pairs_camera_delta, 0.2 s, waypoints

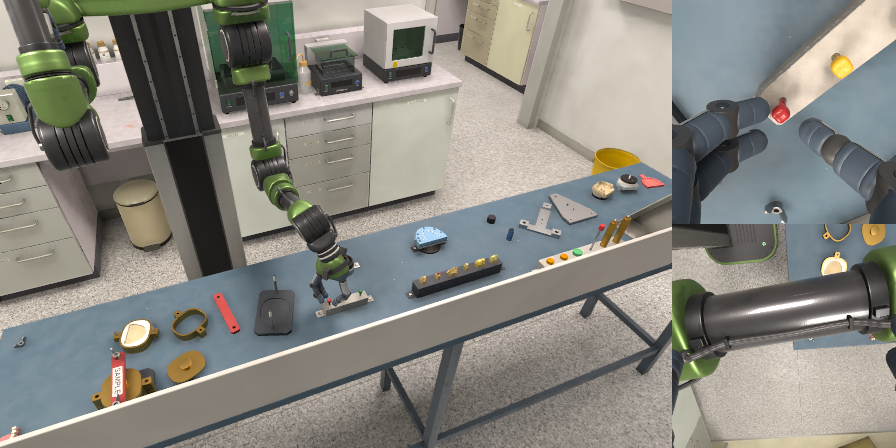R -567 -342 903, 1 77 64, 36 59 -72, 126, tips 0 -75 146, 12 74 147, -12 74 147. L -18 204 1219, -8 81 58, 88 33 -34, 19, tips 0 18 145, 12 -17 147, -12 -17 147. Base. Camera 1853, -1 -77 -64

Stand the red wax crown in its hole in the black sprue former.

R: position x=+0 y=+0 z=+0 rotation rx=+0.0 ry=-0.1 rz=+0.1 | L: position x=-1 y=+5 z=+4 rotation rx=-0.1 ry=+0.0 rz=-0.1 grip=+1 thumb thumb_x=+0 thumb_y=+0 thumb_z=+0 index index_x=+0 index_y=+0 index_z=+0 middle middle_x=+0 middle_y=+0 middle_z=+0 | base forward=+0 left=+0 turn_left=+0.0
